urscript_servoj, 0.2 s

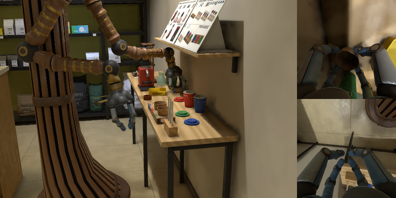R joints 8 -42 13 126 2 -70 -62, 257 -399 69, 20 -19 -96, 71 71 1, 25, tips 0 -22 179, 23 0 179, 0 23 179, -23 0 179. L joints -6 22 34 68 -6 -74 18, 724 413 34, 24 0 -97, -69 -71 -17, 67, tips 0 44 178, 43 0 178, 0 -43 177, -44 0 178. Torso joints 601. Base. Camera 149 -1730 578, 16 95 -27, 99 -17 -2
servoj([0.1343, -0.7329, 0.2244, 2.2012, 0.0291, -1.2259, -1.0740]) # right
rq_move(222) # right
set_thumb([0.000, -0.022, 0.179]) # right
set_index([0.023, 0.000, 0.179]) # right
set_middle([0.000, 0.023, 0.179]) # right
set_ring([-0.023, 0.000, 0.179]) # right
servoj([-0.0976, 0.3853, 0.5900, 1.1801, -0.1047, -1.2866, 0.3215]) # left
rq_move(168) # left
set_thumb([0.000, 0.044, 0.178]) # left
set_index([0.043, 0.000, 0.178]) # left
set_middle([0.000, -0.043, 0.177]) # left
set_ring([-0.044, 0.000, 0.178]) # left
set_torso([0.601])
set_base([0.000, 0.000, 0.0000])

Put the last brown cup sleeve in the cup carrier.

rq_move(221) # right
set_index([0.024, 0.000, 0.179]) # right
set_middle([0.000, 0.024, 0.179]) # right
servoj([-0.1296, 0.3477, 0.5857, 1.2494, -0.0825, -1.2840, 0.3343]) # left
rq_move(188) # left
set_thumb([0.000, 0.033, 0.174]) # left
set_index([0.028, 0.000, 0.173]) # left
set_middle([0.001, -0.029, 0.172]) # left
set_ring([-0.028, 0.002, 0.173]) # left
